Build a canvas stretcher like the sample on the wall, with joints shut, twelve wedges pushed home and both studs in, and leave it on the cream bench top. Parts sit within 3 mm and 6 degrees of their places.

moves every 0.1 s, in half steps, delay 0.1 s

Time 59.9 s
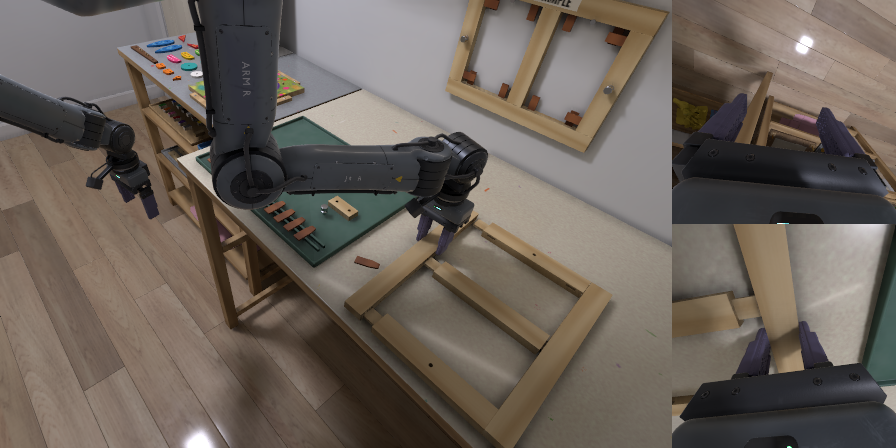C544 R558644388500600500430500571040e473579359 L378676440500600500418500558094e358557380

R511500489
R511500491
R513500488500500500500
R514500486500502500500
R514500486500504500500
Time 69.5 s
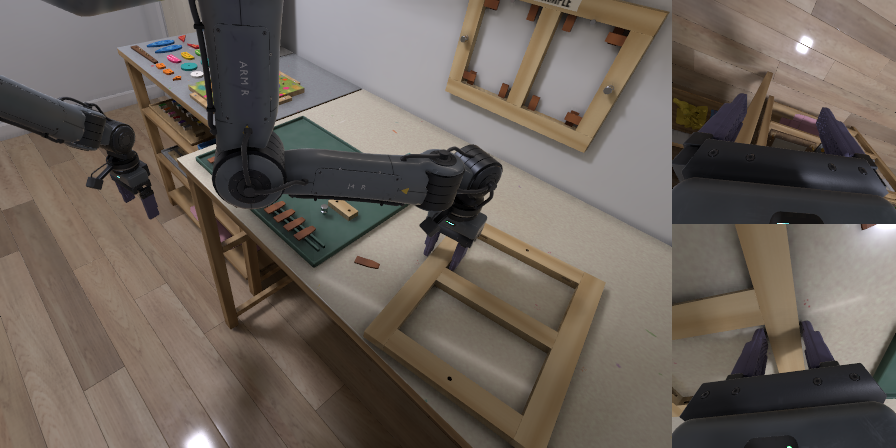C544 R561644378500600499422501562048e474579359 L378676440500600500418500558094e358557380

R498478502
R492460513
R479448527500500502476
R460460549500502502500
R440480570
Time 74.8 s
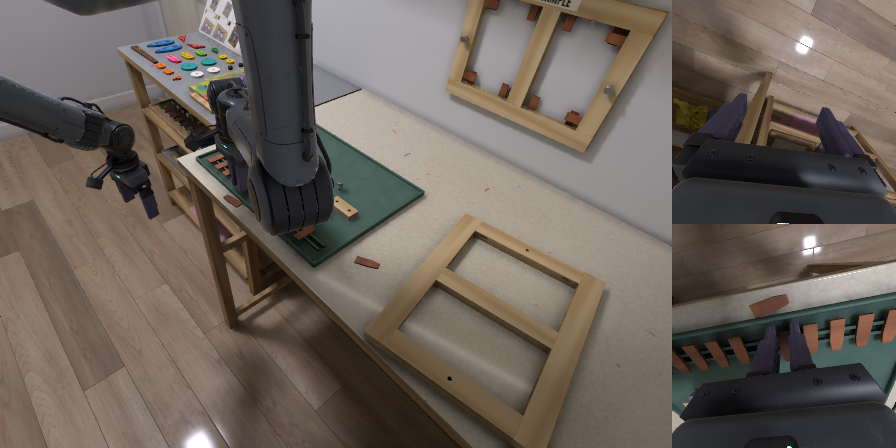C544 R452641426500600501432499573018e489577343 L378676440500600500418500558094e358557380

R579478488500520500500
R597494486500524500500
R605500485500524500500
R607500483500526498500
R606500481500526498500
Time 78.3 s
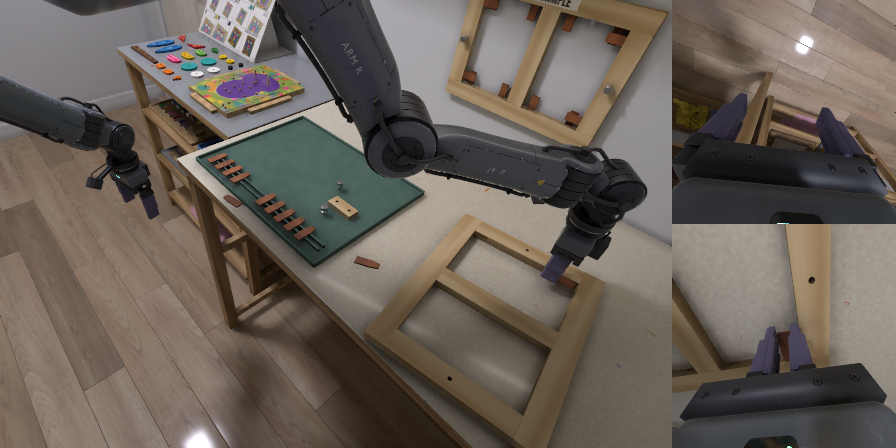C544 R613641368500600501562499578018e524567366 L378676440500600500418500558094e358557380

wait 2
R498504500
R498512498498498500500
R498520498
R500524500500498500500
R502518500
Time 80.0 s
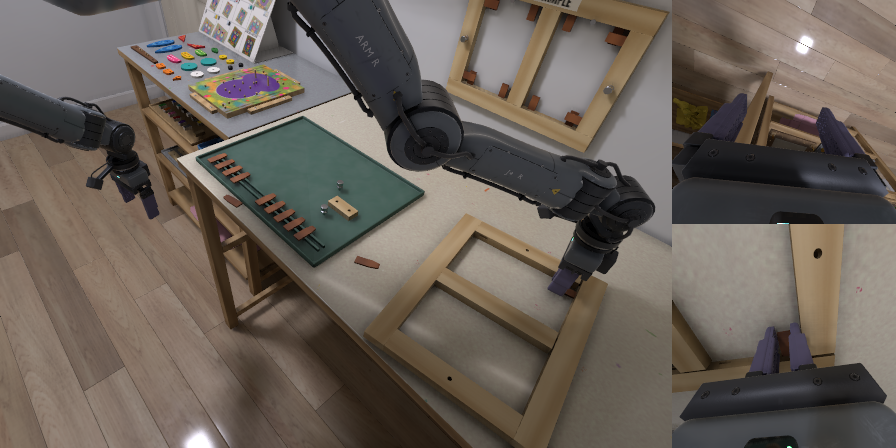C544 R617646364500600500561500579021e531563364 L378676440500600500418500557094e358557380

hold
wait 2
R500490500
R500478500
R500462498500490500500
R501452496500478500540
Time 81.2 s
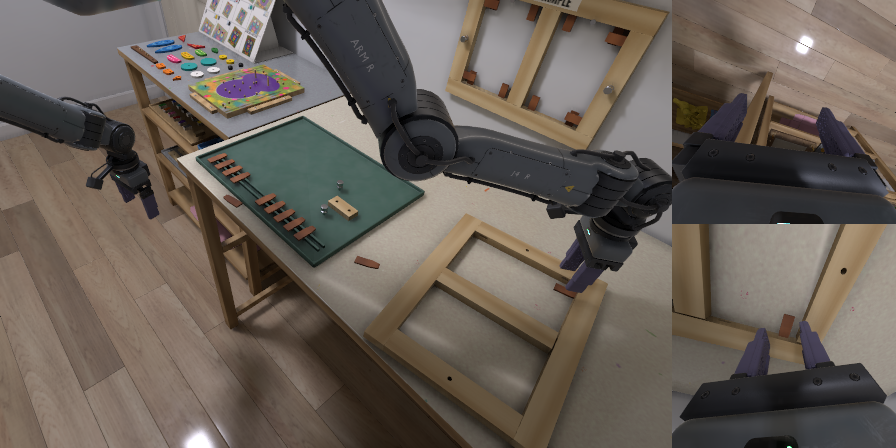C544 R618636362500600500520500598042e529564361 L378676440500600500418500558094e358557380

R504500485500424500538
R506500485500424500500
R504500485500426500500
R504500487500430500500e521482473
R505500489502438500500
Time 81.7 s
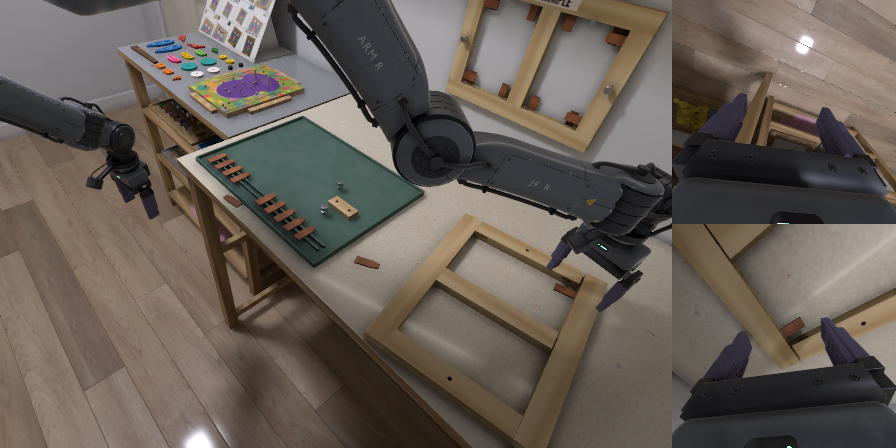C544 R619636358500600499443501582094e532561355 L378676440500600500418500557094e358557380

R503498492502460502500
R501500496500480502500
R500500500500492500500
hold
R500500500500500500500
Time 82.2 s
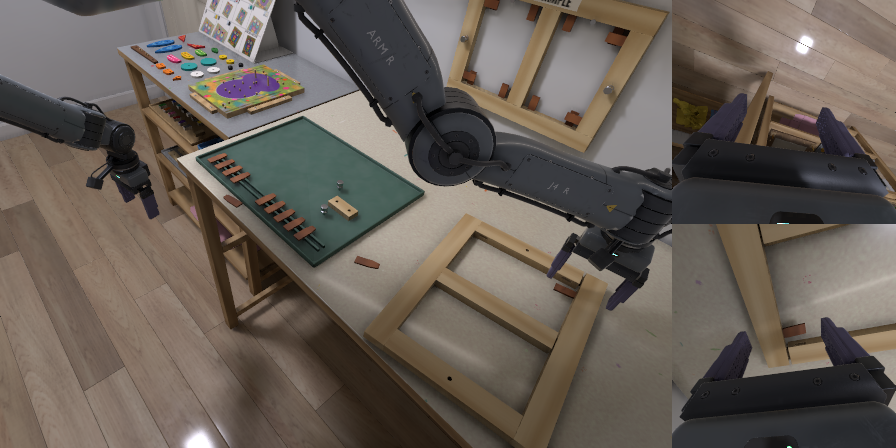C544 R620636356500600500423500564094e536558351 L379676440500600500418500557094e358557380

hold
R500500500
Le485500506
Le475500511
hold
hold
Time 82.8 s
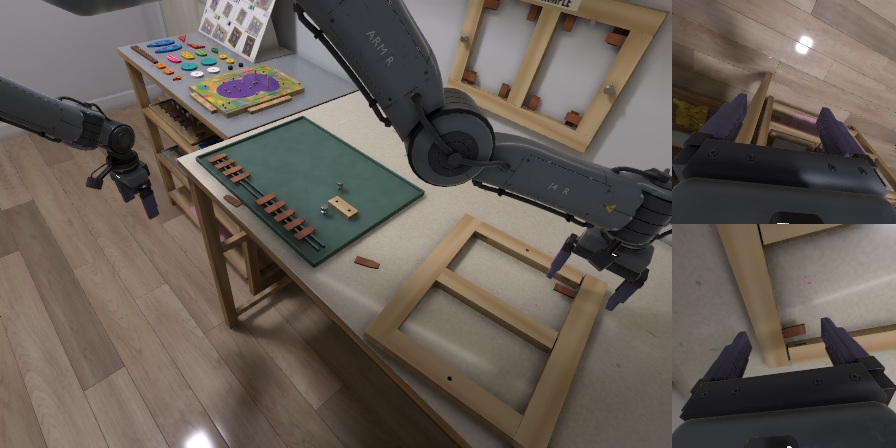C544 R619637356500600500423500564094e536558351 L378676440500600500418500558094e355557381

hold
B502499500
B508497500
B514495501
B514495501
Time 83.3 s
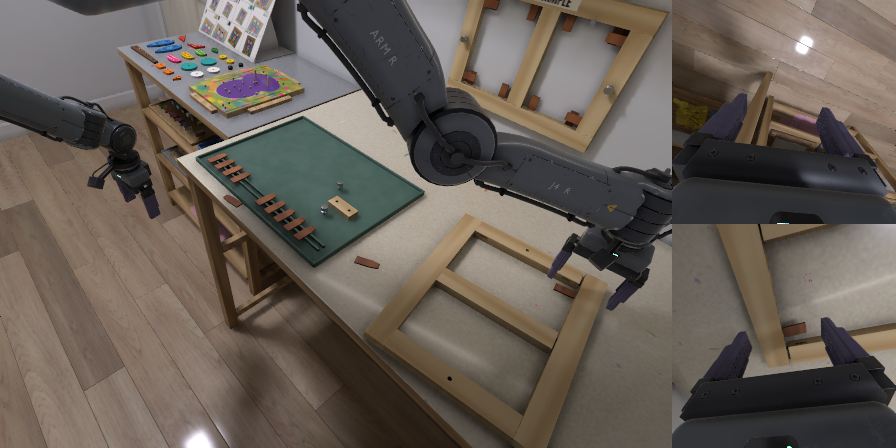C544 R621637357500600500423500564094e537558352 L380676441500600500418500557094e356557382

hold
hold
hold
hold
hold
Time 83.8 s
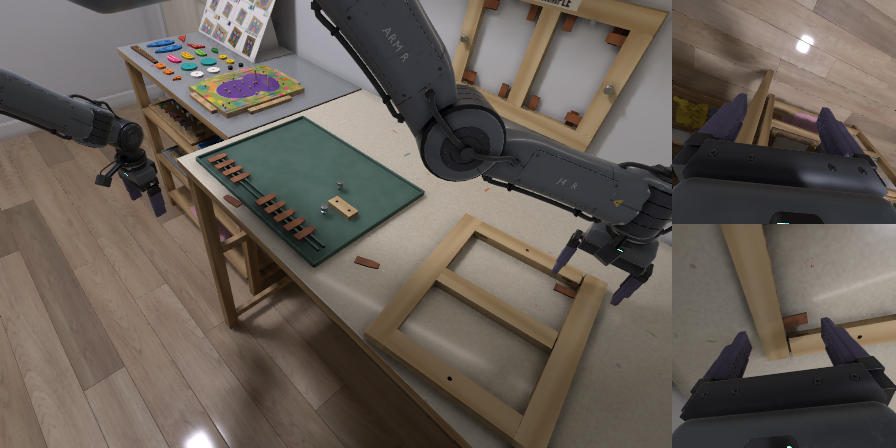C544 R624637359499600500423500563094e540558354 L382677443500600500418500557094e359557384

hold
hold
hold
hold
R498504500
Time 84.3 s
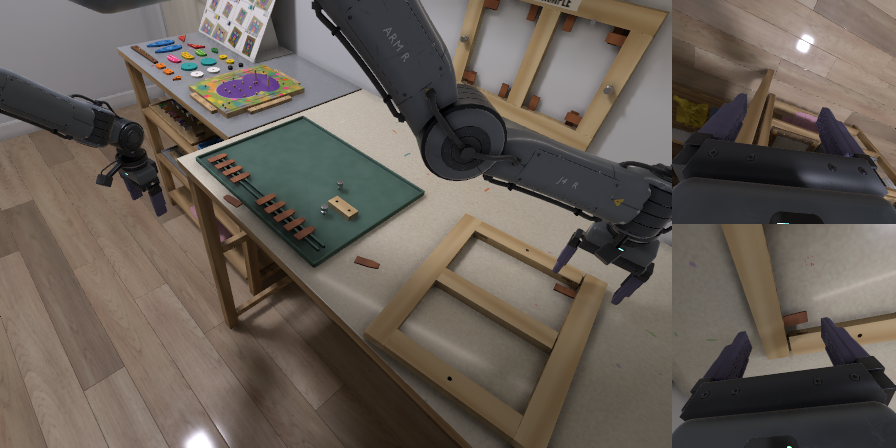C544 R624636360500600500423500563094e540558354 L383676443500600500418500557094e359557384

R496508499
R496520499
R498530500
R500536500
R502536500
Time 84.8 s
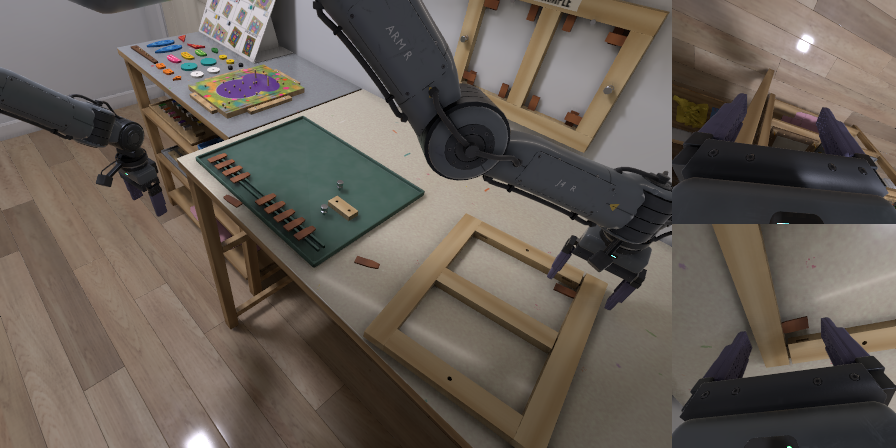C544 R623642359499600500423500564094e541558354 L383676443500600500418500557094e359557384

R500526500
R500514500
R502506498
R504500498
R506498497
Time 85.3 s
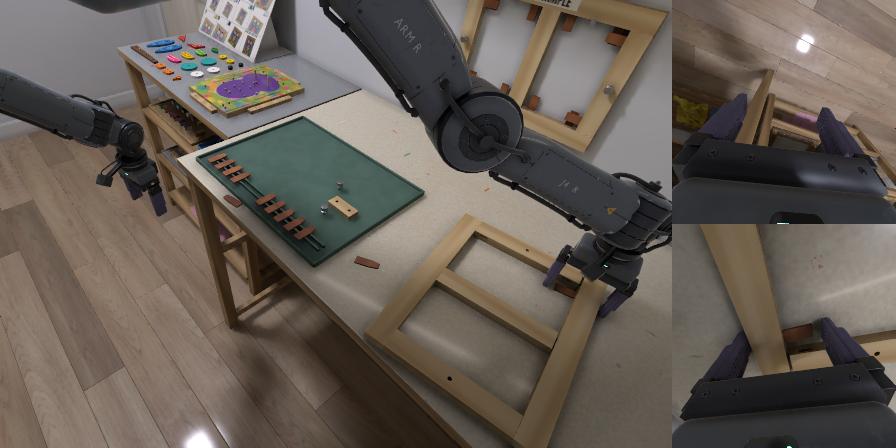C544 R624647359500600500423500563094e543555354 L383676443500600500418500557094e359557384

R504500498
hold
hold
R500500500500500500478
hold
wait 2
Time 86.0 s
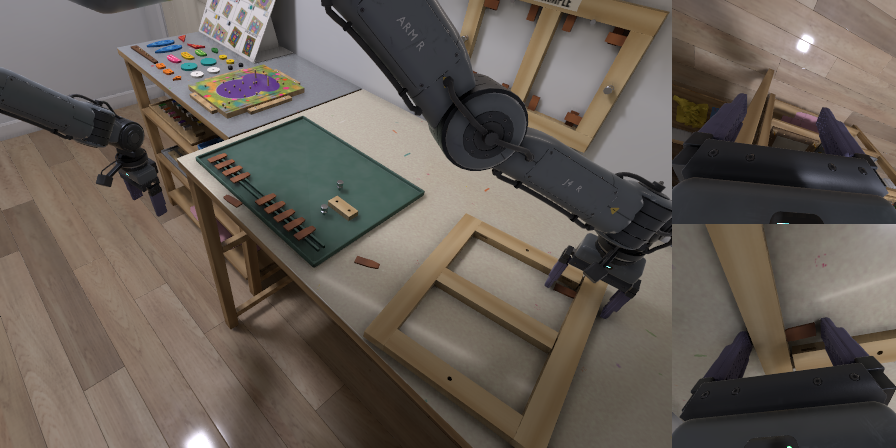C544 R624647359500600500423500563087e544554354 L383676443500600500418500557094e359557384

hold
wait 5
R498500500
hold
hold
hold
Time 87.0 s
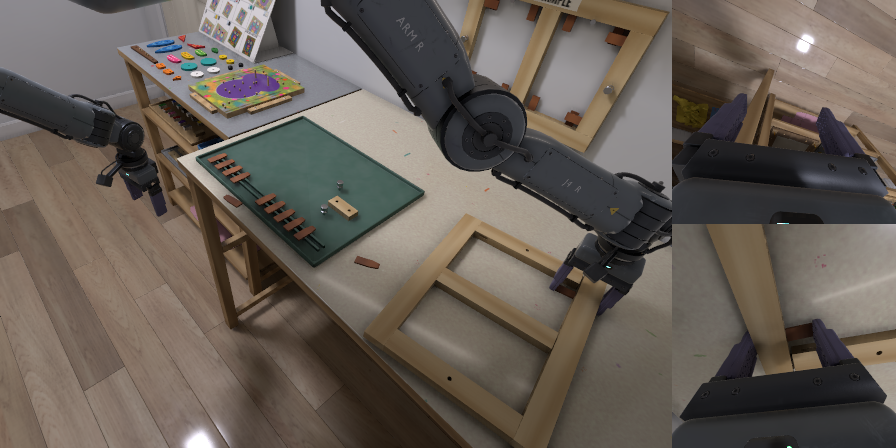C544 R624647359500600500423500563074e544555354 L383676443500600500418500557094e359557384

R500500500500500500510
hold
hold
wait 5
R500492500
R498480502
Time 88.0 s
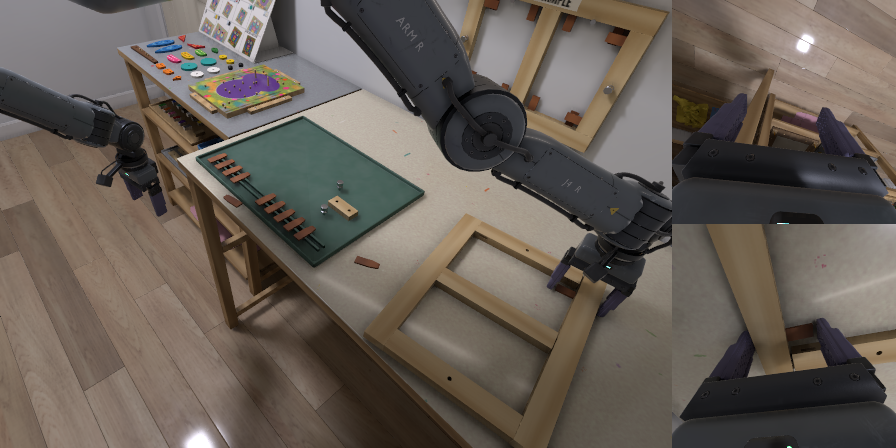C544 R624647359500600500423500563084e544555354 L383676443500600500418500557094e359557384

R491460509
R480444521500500500460
R457450540500500500460
R434466556500502500460
R420484568
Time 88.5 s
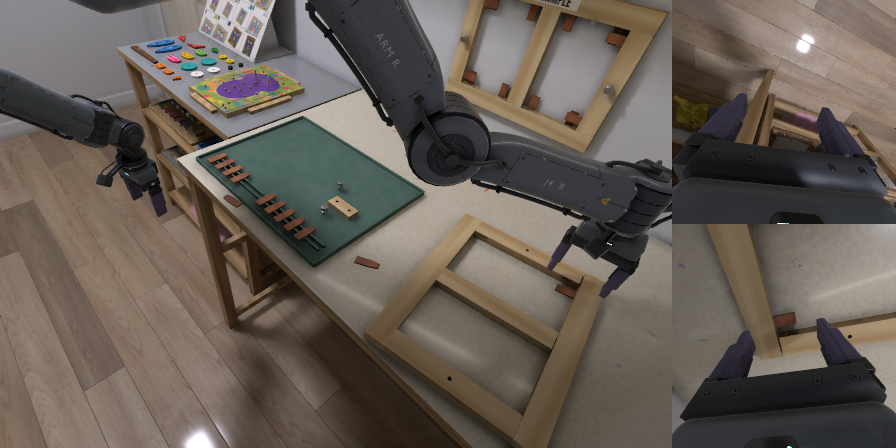C544 R619635364500600500423500563084e534563356 L383677443500600500418500557094e359557384

R414496571500502502500
R412500571500502502460
R410502570500502502470
R408502568500502502500
R407502566500502502500
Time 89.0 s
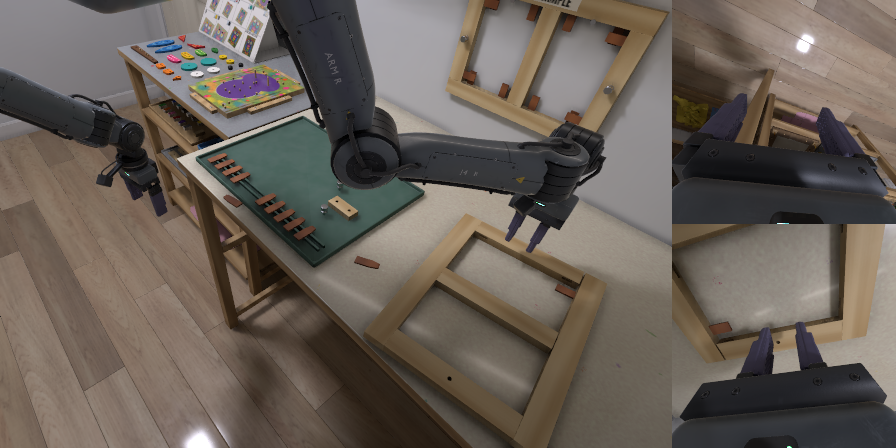C544 R599633381501600500424501565032e511575368 L383676443500600500418500557094e359557384

R409502564
R409502560500502500500
R406500556
R404500552500502502500
R403502550
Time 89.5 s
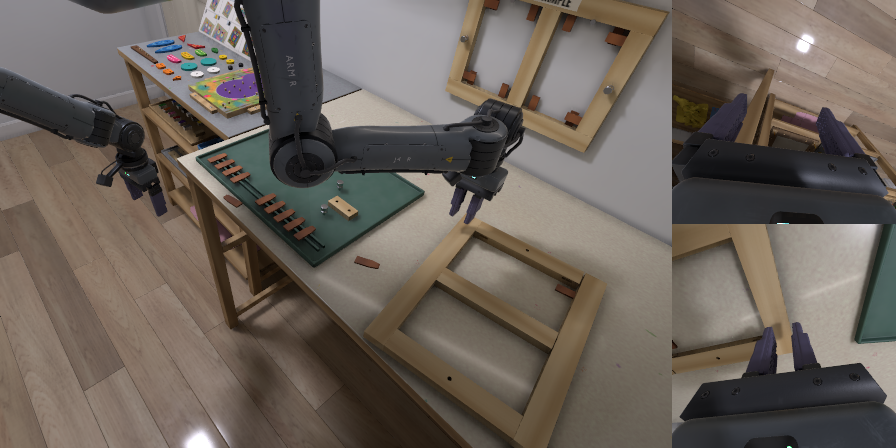C544 R570633400501600500425501566024e489579372 L383676443500600500418500557094e359557384

R403502548500502502500
R403500546
R401500545502502500500
R400502541
R400502537500502502500
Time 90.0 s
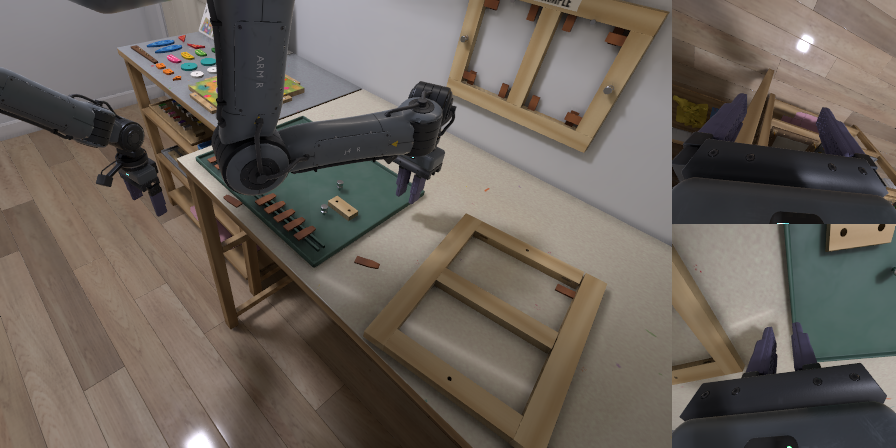C544 R543633414500600500427500568024e472578364 L383676443500600500418500557094e359557384

R399500535
R399500535500502500500e490492455
R397502531500502500500
R397502527500502502500
R396500525
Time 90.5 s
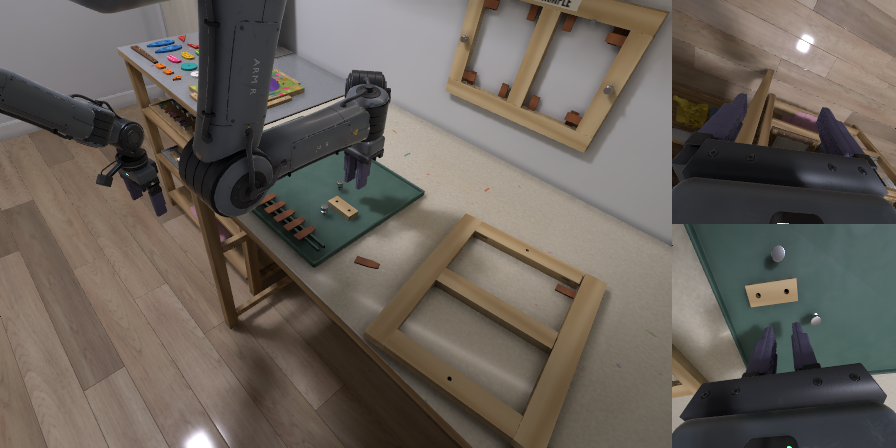C544 R514633423501600500428501569024e468576350 L383676443500600500418500557094e359557384

R394500523502502500500
R392502519
R393502517500502502500
R391502515
R389502514500502502500
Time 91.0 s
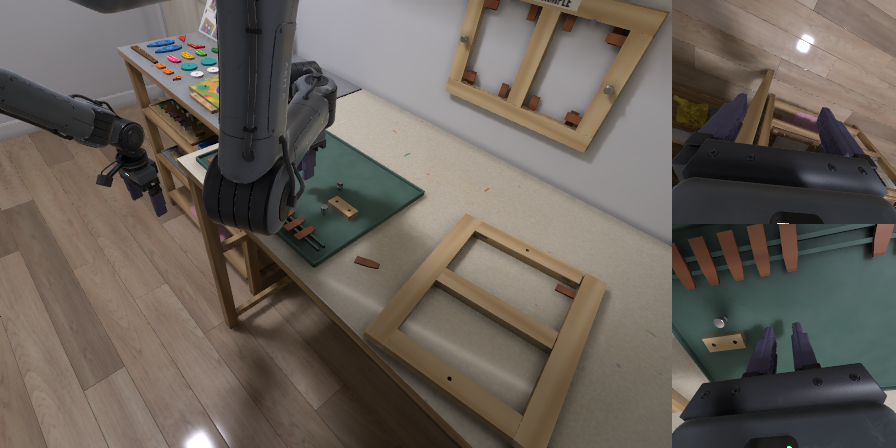C544 R484633429500600500429500571024e478575342 L383677443500600500418500557094e359557384

R392500509
R394500507500502500500
R398502505500502500500
R410502503
R438500502
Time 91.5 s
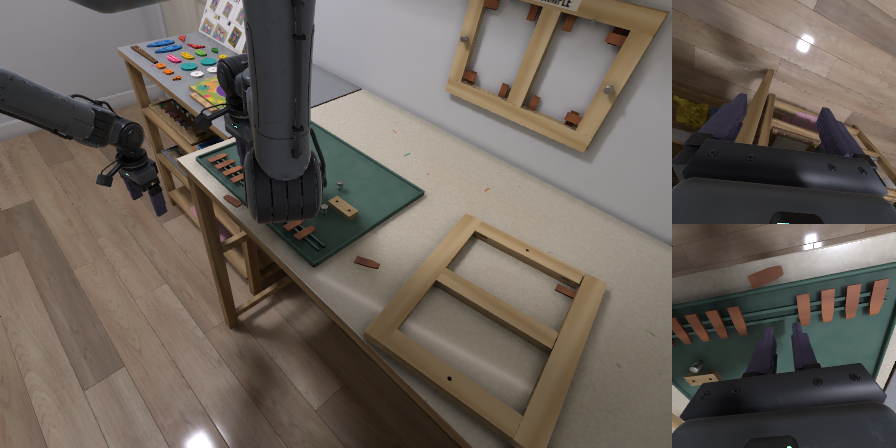C544 R454633432501600500431500572024e486578349 L383676443500600500418500557094e359557384

R468500502
R490500501
hold
hold
R502504502500502500500
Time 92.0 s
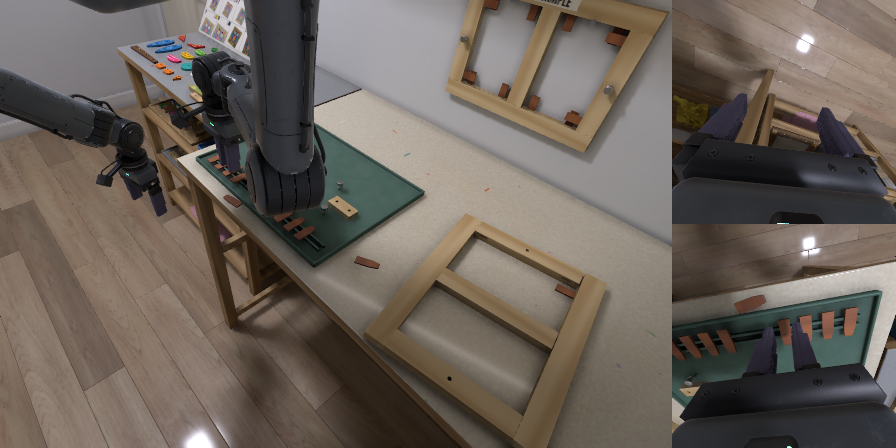C544 R445633432500600500431500572024e486578353 L383676443500600500418500557094e359557384

R502510504
R502522504
R502534502
R502538500
R500536500
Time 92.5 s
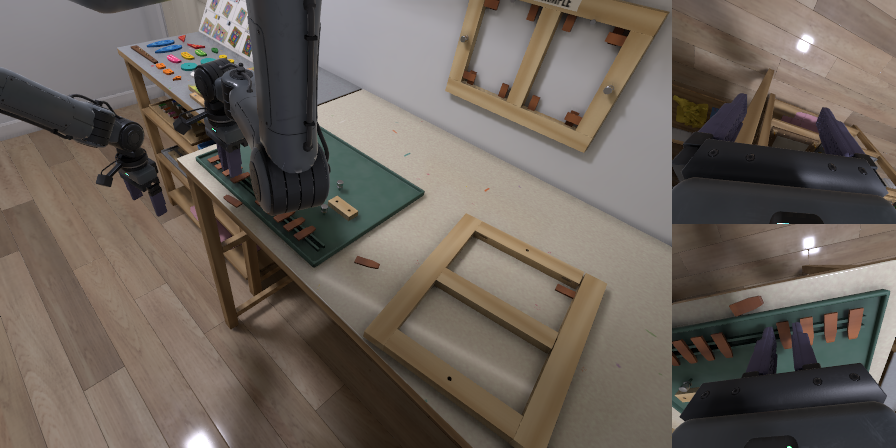C544 R445637433500600500432500573024e488578355 L383676443500600500418500557094e359557384

R500524500
R500512500
hold
R500502500
R500500500500500500493
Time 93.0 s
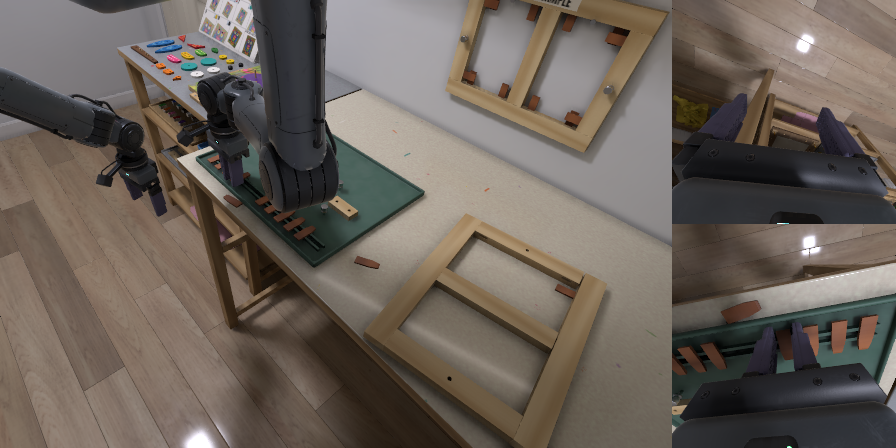C544 R445644433500600500432500573024e491578357 L383676443500600500418500557094e359557384

R500500500
hold
hold
hold
hold
R502488500
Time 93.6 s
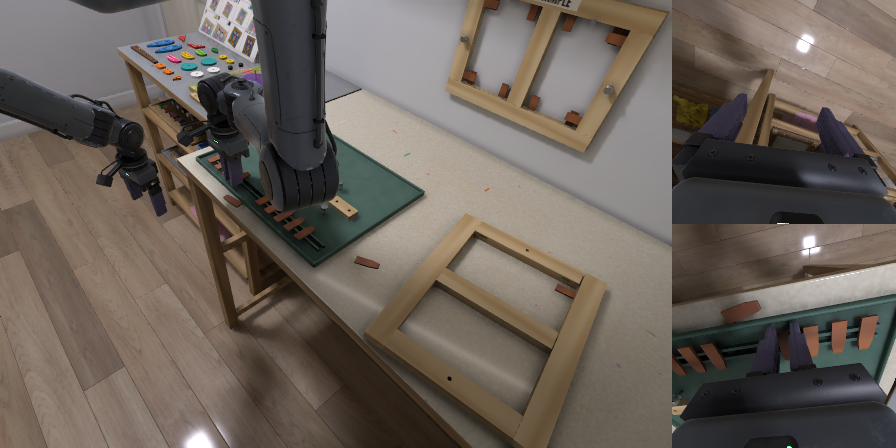C544 R445644433500600500432500573018e491578357 L383676443500600500418500557094e359557384

R508474499
R530468496
R556468495500498500500
R583480488e480492452
R603494483500498500500
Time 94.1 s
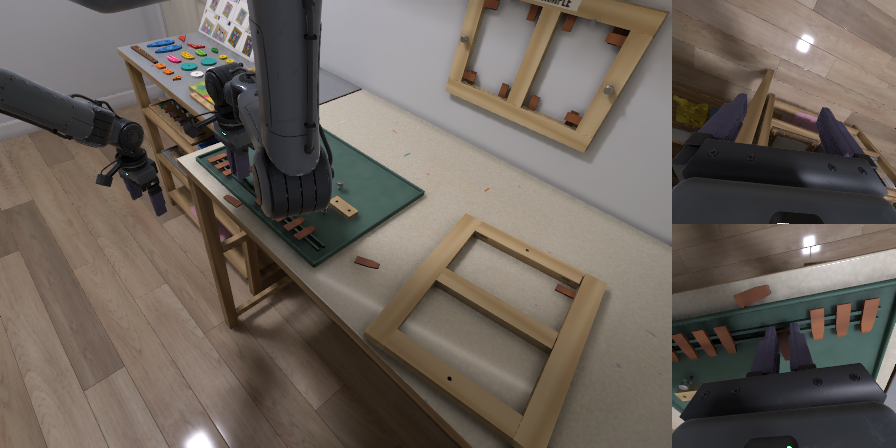C544 R452637432500600500431500572018e488578351 L383676443500600500418500557094e359557384

R609500483500498500500
R609500483500498500500
R608500481500498498500
R608500477500498498500
R608500475500498500500
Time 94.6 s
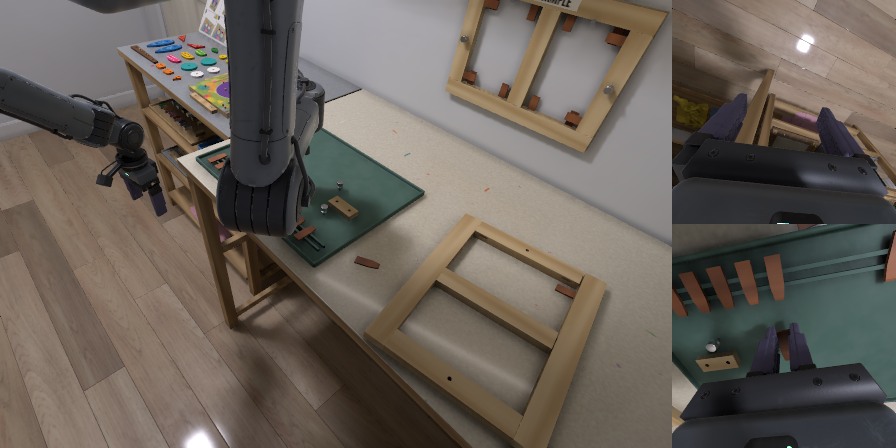C544 R481637427499600500430499571018e480575339 L383676443500600500418500557094e359557384

R603500473500498500500
R603500473500498498500
R605500471500496498500
R605498469
R601498467500498498500
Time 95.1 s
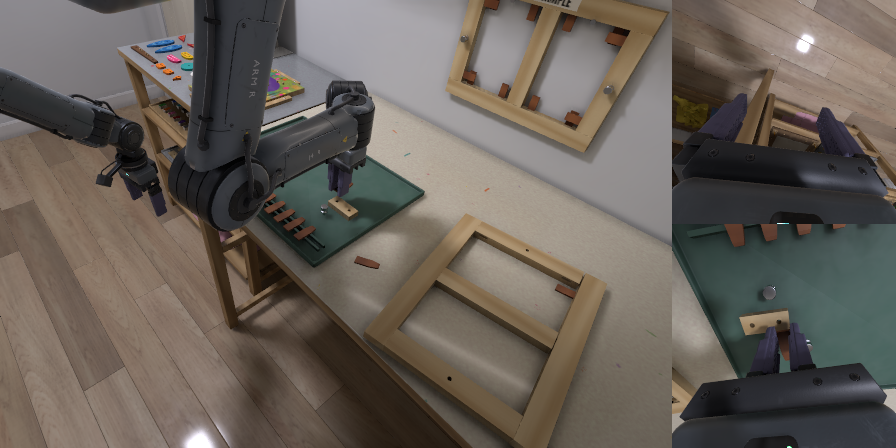C544 R511637418499600500428499569018e466574345 L383676443500600500418500557094e359557384

R600500463
R602500461500498498500
R600498461
R600498459500498500500e542512561
R598498458500496500500e555510554
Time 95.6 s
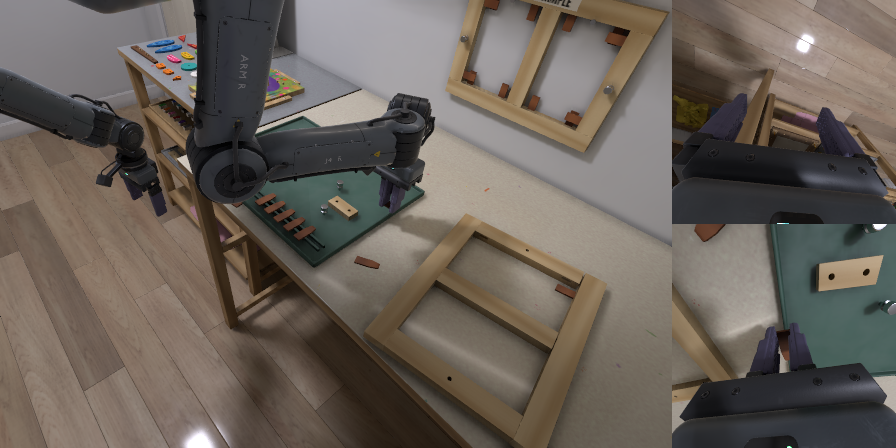C544 R539637407500600500427500568018e467577360 L383676443500600500418500557094e359557384

R597498456e563508537
R599498452500498498500e569508522
R597498450
R594498448498498498500
R594498444
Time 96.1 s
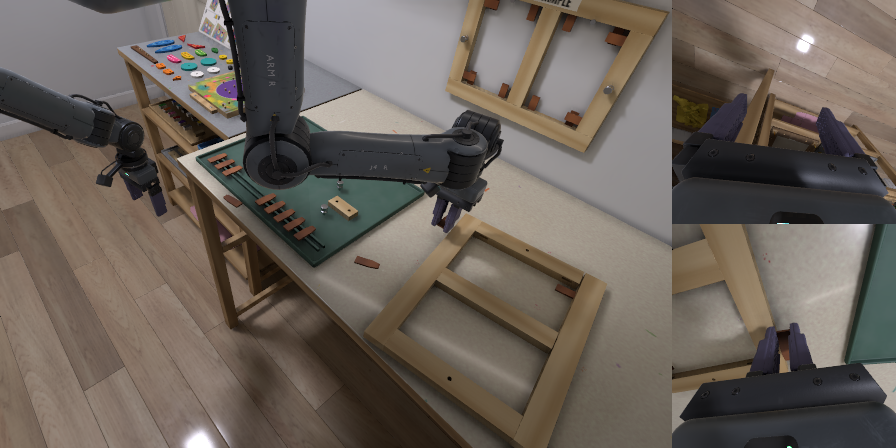C544 R566637393500600501425499566018e484579371 L383676443500600500418500557094e359557384

R591500440500498500500
R591500438
R589498439500498498500
R589498435500496498500
R588500433
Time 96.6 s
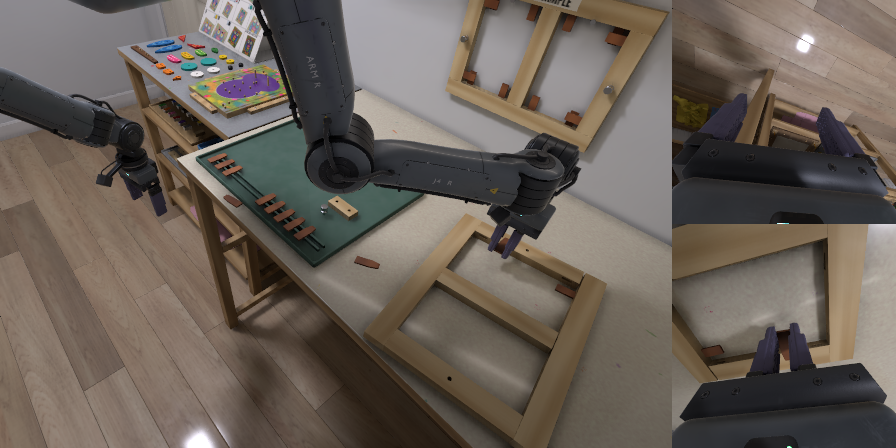C544 R591637376500600500424499564018e507576366 L383676443500600500418500557094e359557384

R586500433
R575502438500498500500
R560510448
R536520467
R516522486
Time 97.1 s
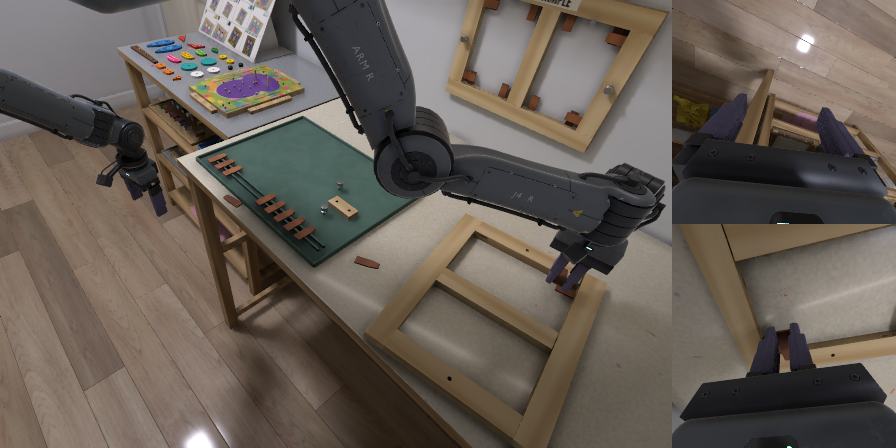C544 R613638359499600501422499563018e529566354 L383676443500600500418500557094e359557384

R504516498
R500506500
hold
hold
hold
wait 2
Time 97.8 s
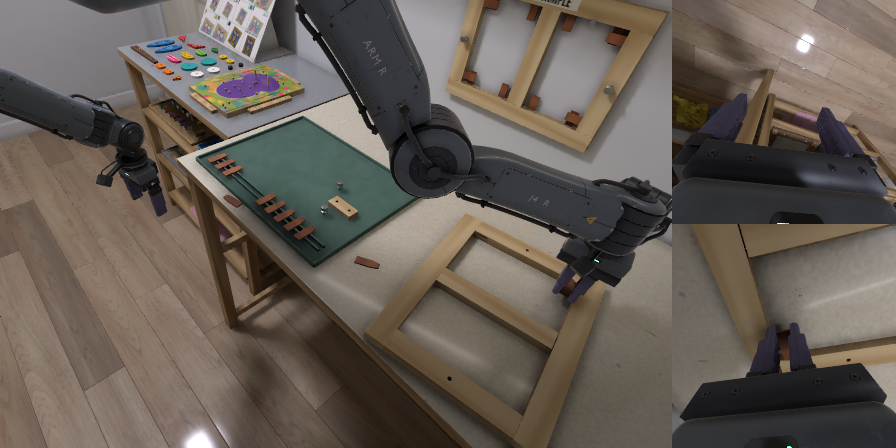C544 R615641357499600500422499563018e532564352 L383676443500600500418500557094e359557384

R496500502500498498500
R492502503
R494508503
R498512502
R502514500
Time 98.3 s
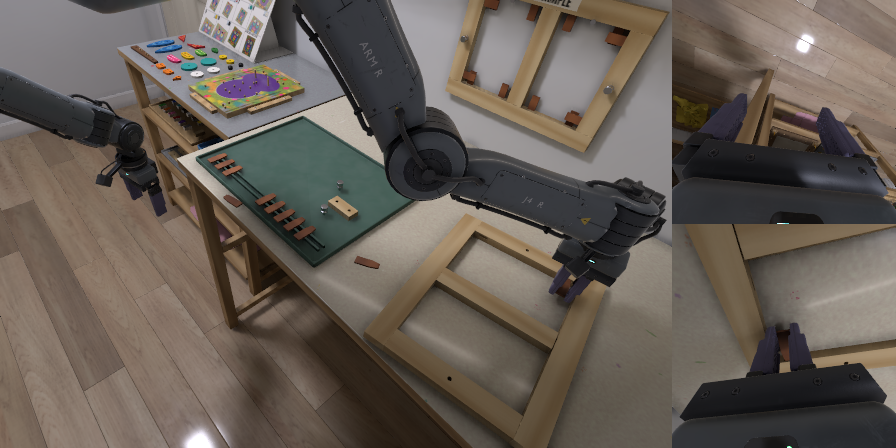C544 R614642357500600500422500562018e530565352 L383676443500600500418500557094e359557384

R502514500
R502508504
R507502509
R510500513
R512500515
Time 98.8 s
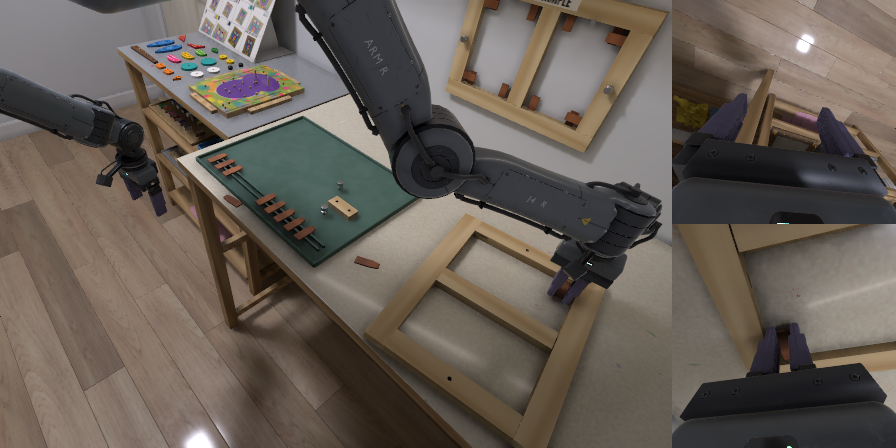C544 R615644359500600500422500562018e532564352 L383676443500600500418500557094e359557384

R512502515
R510502513
R507500509
R502500504500500500503
hold
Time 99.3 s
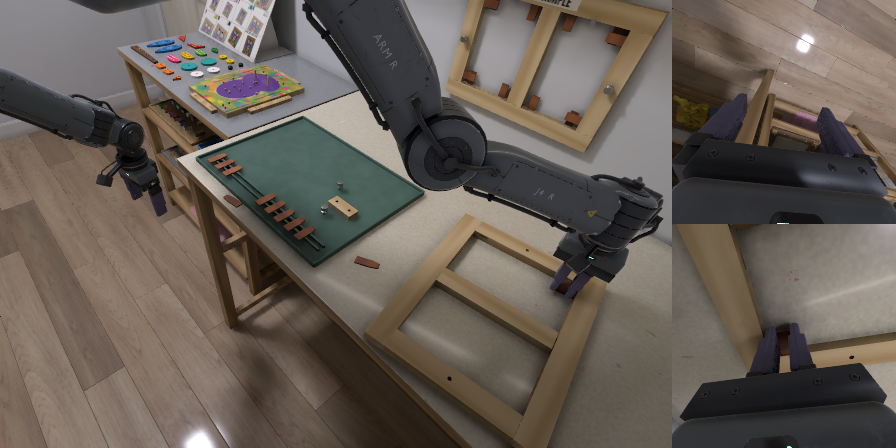C544 R617645362500600500422500562018e535562353 L383676443500600500418500557094e359557384

hold
hold
hold
hold
hold
R502490502
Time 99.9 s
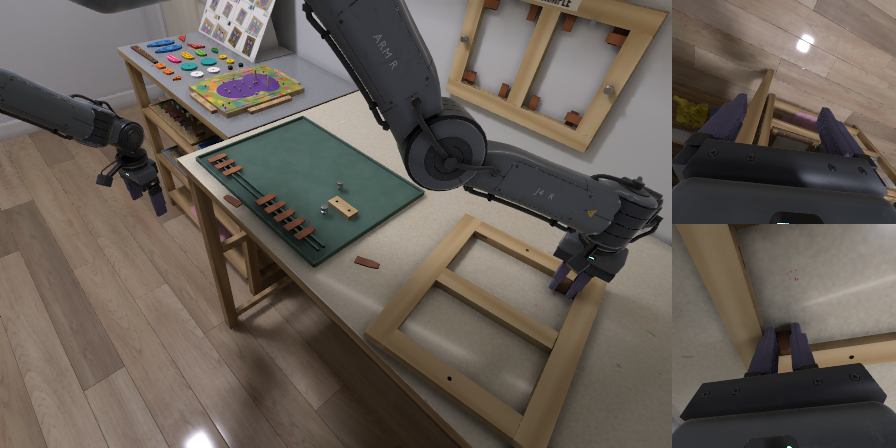C544 R617645362500600500421500562021e535562353 L383676443500600500418500557094e359557384

R500478502
R491460509
R476448521500500500503
R453458540500502502500
R432476557
